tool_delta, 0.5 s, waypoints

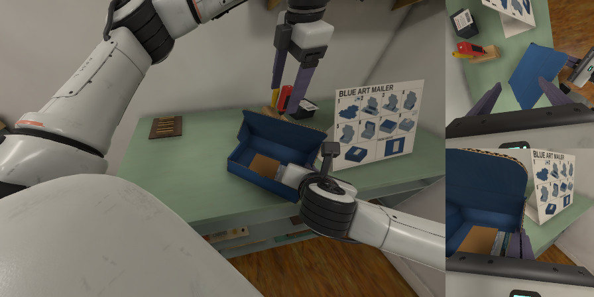R 265 352 295, 43 52 74, 86 0 -50, 2. L 166 169 400, 10 97 20, 14 19 -97, 104. Base. Head 39 42. Camera 460, 0 68 74, 100 0 0

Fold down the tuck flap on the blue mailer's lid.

R499499501500499500498 L500499501501501500500 B500500500
